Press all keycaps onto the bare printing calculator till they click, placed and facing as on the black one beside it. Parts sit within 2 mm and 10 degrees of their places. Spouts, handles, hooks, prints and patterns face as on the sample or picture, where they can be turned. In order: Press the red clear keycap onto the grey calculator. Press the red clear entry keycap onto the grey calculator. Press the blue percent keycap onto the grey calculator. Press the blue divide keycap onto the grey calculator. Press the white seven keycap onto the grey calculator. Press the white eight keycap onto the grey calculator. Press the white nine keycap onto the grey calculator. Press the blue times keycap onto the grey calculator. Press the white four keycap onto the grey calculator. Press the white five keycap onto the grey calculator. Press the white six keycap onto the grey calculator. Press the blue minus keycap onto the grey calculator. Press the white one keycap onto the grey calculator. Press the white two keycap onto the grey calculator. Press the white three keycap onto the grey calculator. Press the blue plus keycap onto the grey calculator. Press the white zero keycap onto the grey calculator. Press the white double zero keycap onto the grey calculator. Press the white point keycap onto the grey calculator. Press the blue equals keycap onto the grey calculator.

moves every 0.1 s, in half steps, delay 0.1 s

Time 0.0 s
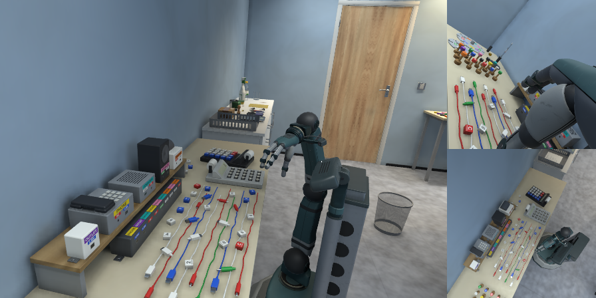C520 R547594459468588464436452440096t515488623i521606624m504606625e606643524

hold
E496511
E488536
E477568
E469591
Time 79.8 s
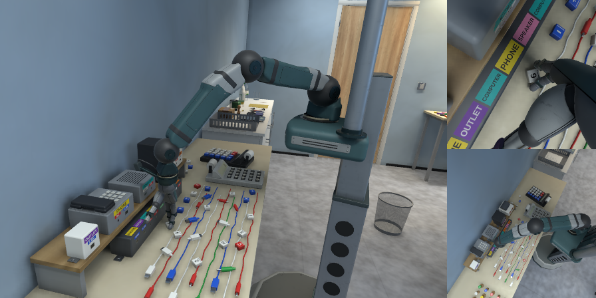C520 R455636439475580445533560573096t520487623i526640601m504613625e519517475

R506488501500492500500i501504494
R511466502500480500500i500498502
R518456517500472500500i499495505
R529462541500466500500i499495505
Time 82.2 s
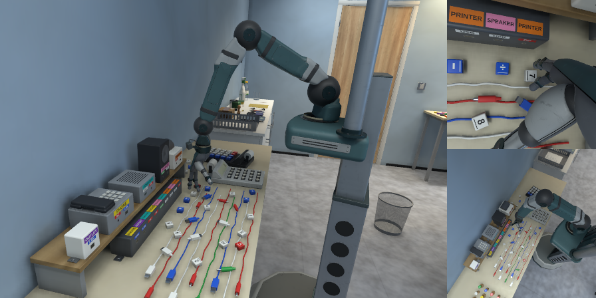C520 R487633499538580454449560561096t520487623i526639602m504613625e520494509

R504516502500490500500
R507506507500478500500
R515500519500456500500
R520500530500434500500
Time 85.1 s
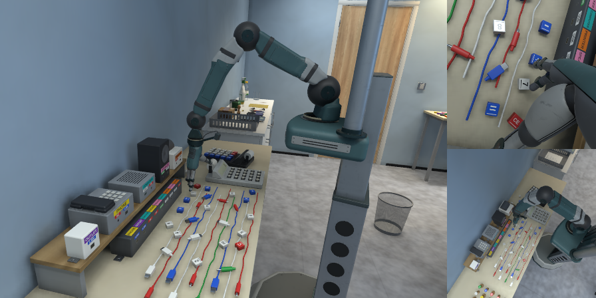C520 R483629518535581547449559437096t520487623i526639602m504613624e520492513

R494504422497540507500
R497502445498528504500
R497502471499514503500
R499502488499506503500
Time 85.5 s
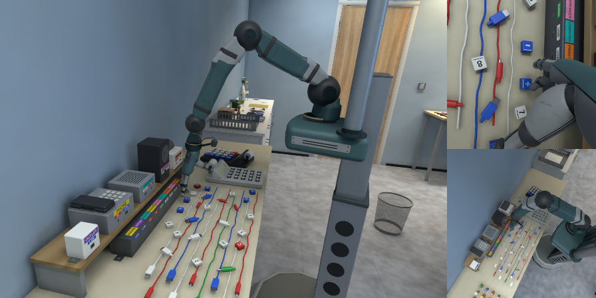C520 R482629505541583538435556449096t520487623i526639602m504613624e520493506

R501500497
R500498500500500500500
hold
hold
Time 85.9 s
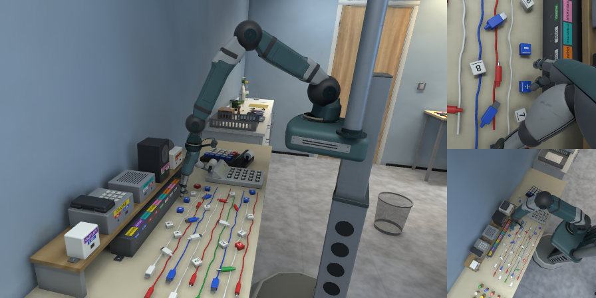C520 R482629505541583537434555449096t520487623i526639602m504613624e521492506

R500504500
R501510502
R501520502
R498528501
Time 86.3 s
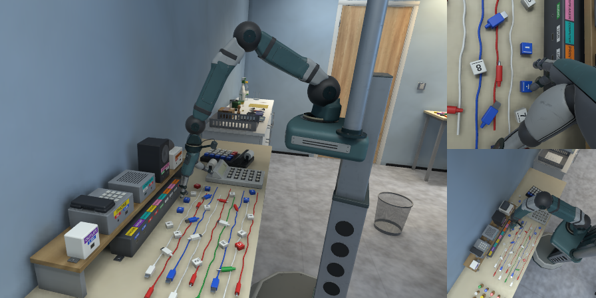C520 R482631505541583537434555449096t520487623i526639602m504613624e520494506

R498524501
R503516501
R506508498
R513504498
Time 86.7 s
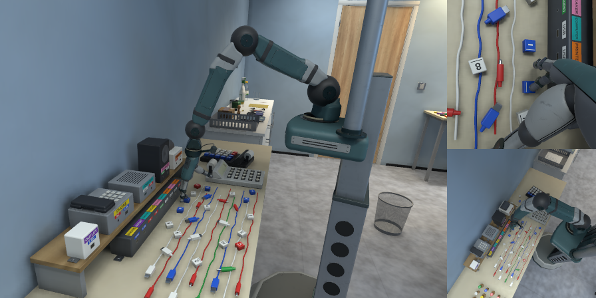C520 R482635505541583537434555449096t520487623i526639602m503612624e518497506

R516504499m502502501
R516504499m502503501
R512504499m503504501
R507504500501498497500m502507499
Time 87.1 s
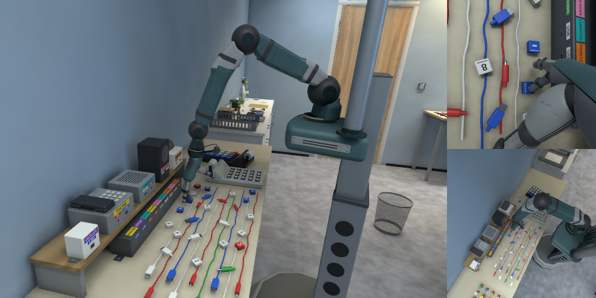C520 R485635504540584537433554449096t520487623i526639602m505611626e519496505

Rm501509498
Rm500511496
R502502503m499512495
R502492511501500494500m498511495
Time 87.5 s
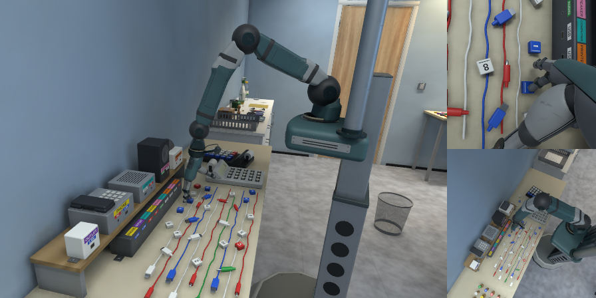C520 R485635504540584538433554449096t520487623i526639602m505614624e519495506

R501484516501498490500m497509495
R501482523502498489500m498500499
R502486528501498490500m500494503
R501492519500498493500m501492504
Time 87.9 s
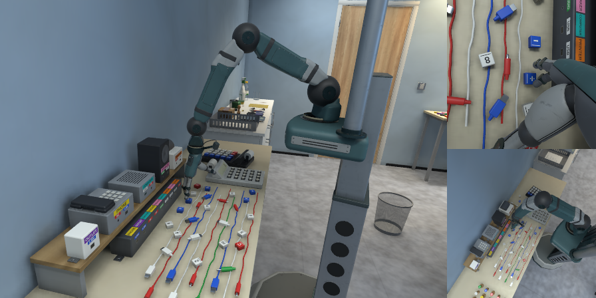C520 R486631509545581539438559449096t520487623i526639602m503620621e519494508

hold
Rm501496501
hold
R502502499500502500500
